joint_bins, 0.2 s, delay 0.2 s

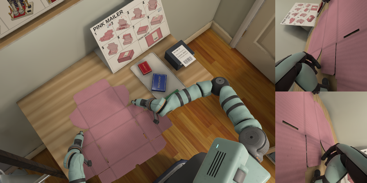R joints 73 41 -71 102 52 -78 68, 568 -52 861, 25 -20 -95, 82 56 10, 18, tips 14 19 91, 14 61 91, 5 37 63. L joints 45 62 -34 86 87 -53 -17, 615 319 861, 29 13 -95, -65 75 -10, 18, tips 14 -18 91, 14 -61 91, 5 -36 62. Torso joints 217. Base. Camera 217 257 2222, 28 -23 -93, -64 -77 0

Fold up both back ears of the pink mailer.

135 130 127 131 136 124 131 58 128 128 128 128 128 128 128 128 128 131 131 128 134 129 123 136 58 128 129 128 128 128 128 128 128 128 128 128 128 128
